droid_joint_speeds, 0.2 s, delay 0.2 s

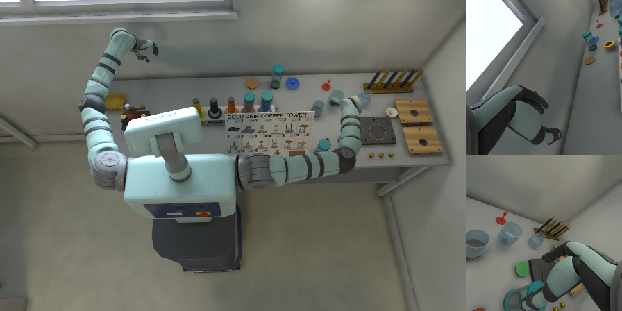R joints 10 82 -19 69 75 -55 60, 407 -704 216, 0 1 -100, 66 -75 0, 73, tips 12 -5 104, 17 80 107, 3 83 105. L joints 71 41 -42 61 96 -80 15, 651 193 359, 0 0 -100, -83 56 0, 40, tips 13 -13 105, 18 -66 105, 4 -65 105. Torso joints 350. Base. Camera -308 -159 1419, 40 0 -92, -3 -100 -1

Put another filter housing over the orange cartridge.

[0.01, -0.18, -0.05, -0.28, -0.14, 0.19, -0.13, 0.09, 0.000, 0.000, 0.000, 0.000, 0.000, 0.000, 0.000, 0.000, 0.000, 0.00, 0.00, 0.00, -0.01, 0.00, 0.00, -0.01, 0.50, 0.000, 0.000, 0.000, 0.000, 0.000, 0.000, 0.000, 0.000, 0.000, 0.000, 0.000, 0.000, 0.00]
